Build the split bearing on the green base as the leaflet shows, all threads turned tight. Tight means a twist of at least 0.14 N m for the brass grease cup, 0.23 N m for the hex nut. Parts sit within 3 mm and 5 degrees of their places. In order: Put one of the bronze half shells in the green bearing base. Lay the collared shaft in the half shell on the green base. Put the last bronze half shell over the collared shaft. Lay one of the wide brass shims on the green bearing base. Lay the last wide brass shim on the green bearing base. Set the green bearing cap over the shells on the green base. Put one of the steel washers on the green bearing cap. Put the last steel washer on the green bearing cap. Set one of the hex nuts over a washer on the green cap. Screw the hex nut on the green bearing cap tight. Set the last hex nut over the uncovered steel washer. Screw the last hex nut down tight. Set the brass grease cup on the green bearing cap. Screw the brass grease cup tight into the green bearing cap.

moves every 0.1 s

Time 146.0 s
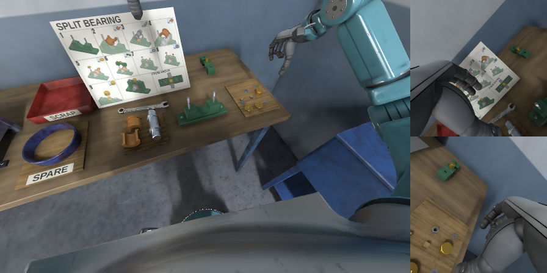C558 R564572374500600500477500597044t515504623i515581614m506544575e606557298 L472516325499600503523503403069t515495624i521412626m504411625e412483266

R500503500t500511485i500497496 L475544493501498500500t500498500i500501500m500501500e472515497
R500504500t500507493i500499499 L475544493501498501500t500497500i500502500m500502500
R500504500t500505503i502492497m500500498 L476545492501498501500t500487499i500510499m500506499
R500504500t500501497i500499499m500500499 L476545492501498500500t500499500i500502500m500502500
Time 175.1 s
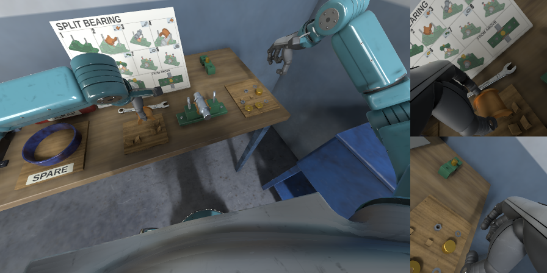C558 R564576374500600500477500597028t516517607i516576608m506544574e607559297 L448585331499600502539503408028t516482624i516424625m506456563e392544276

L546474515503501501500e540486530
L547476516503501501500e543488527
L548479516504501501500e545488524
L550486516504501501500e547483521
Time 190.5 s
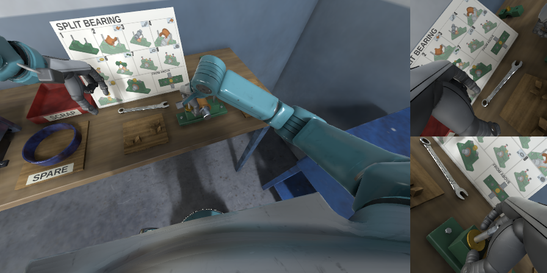C558 R484598345500600500449500586027t515518606i516576607m506544567e563577307 L425567322500600500500500400040t516491624i515416626m506457574e371534250

Rt500495500i500501500m500499507
Rt501500500i500498500m500500505
Rt501502499
Rt501503499m500500502
Rt501502500
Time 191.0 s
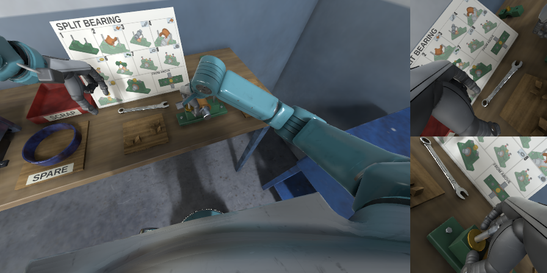C558 R484599344500600500449500586027t516518606i516575607m506544573e563577307 L425567322500600500500500400040t516491624i515416626m506457574e371534250

hold
R500498500
R500488500
R501477500t500499500i500501500
R506465501500501500500e499482510
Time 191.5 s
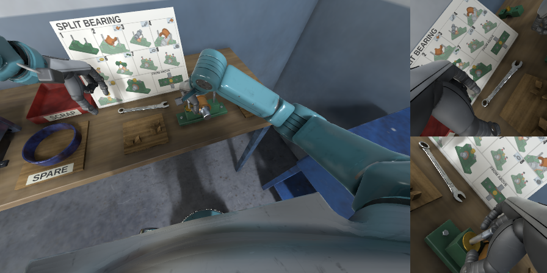C558 R484594344500600500449500586026t516518607i516575607m506543574e563575308 L425567322500600500500500400040t516491624i515416626m506457574e371534250

R514460502500502499500e504479511
R531471505500508500500e517486505
R546488507500513500500
R553497509500515500500
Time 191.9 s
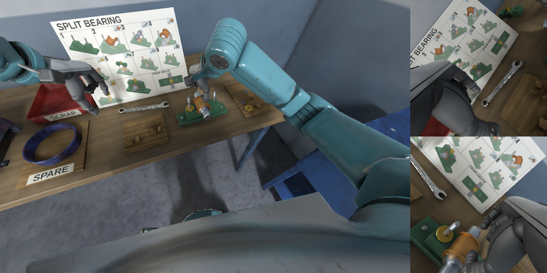C558 R497582346500600500459500591027t516518607i516576607m506543574e570570310 L425567322500600500500500400040t516491624i515416626m506457574e371534250

R554500509500514500500
R553503508500515499500
R553506508500515499500
R552513508499513500500
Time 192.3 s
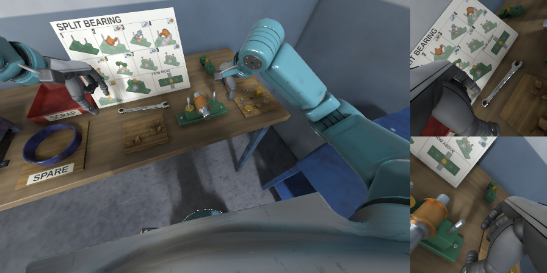C558 R517583350500600501477499597027t516518607i516576607m506543574e585571305 L425567322500600500500500400040t516491624i515416626m506457574e371534250

R550520508499512500500
R545527507500511499500
R540532507500510499500
R532532505500508500500e524503479
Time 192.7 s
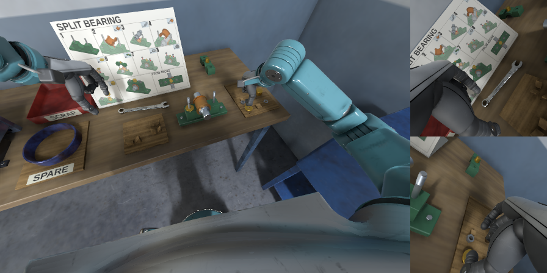C558 R539594353500600500496500600027t516518607i516576607m506543574e599573295 L425567322500600500500500400040t516491624i515416626m506457574e371534250

R523529503500506500500
R512525502
R505520501
R502512500
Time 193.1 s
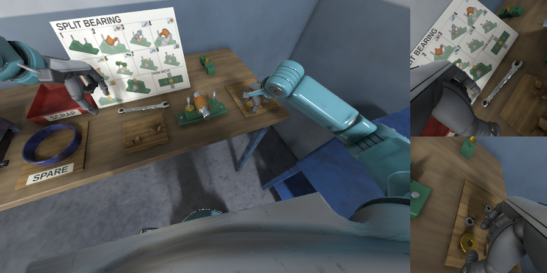C558 R545604354500600500501500600027t516518607i516576607m506543574e604575289 L425567322500600500500500400040t516491624i515416626m506457574e371534250

hold
hold
hold
R499504500
R499508500
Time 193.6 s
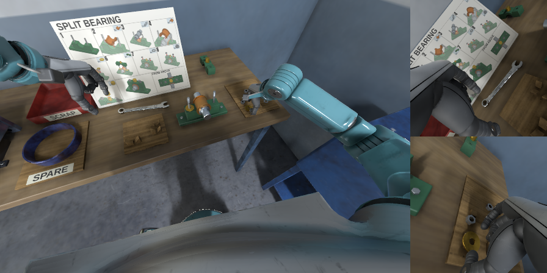C558 R546606354500600500501500600027t516518607i516576607m506543574e604575289 L425567322500600500500500400040t516491624i515416626m506457574e371534250

R499510500
R500507500
R500504500
hold
